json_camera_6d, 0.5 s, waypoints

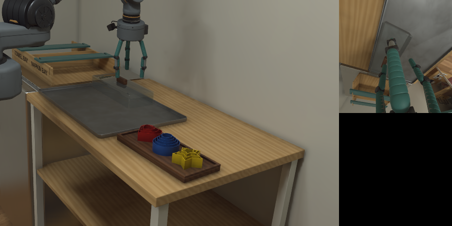R -156 -156 1626, -9 89 45, 22 46 -86, 91. Camera 1397, 8 -94 -34
{"arm": {"position": [-0.156, -0.156, 1.626], "rotation": [0.972, -0.025, 0.233, 0.218, 0.462, -0.860], "gripper": 0.091}}

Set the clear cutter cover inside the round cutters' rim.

{"arm": {"position": [-0.184, -0.174, 1.705], "rotation": [0.991, 0.020, 0.130, 0.104, 0.487, -0.867], "gripper": 0.091}}
